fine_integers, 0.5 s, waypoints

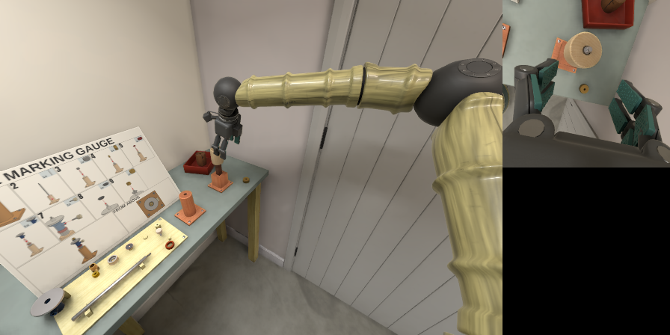R 758 147 210, 36 16 -92, 86 -43 26, 84. Base. Camera 139 6 536, 83 6 -56, 8 -100 0
75760,14695,21031,25383,16372,6086,8437,0,0,0

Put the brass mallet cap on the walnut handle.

80801,8673,18987,20938,22014,3309,8439,-3,0,-3
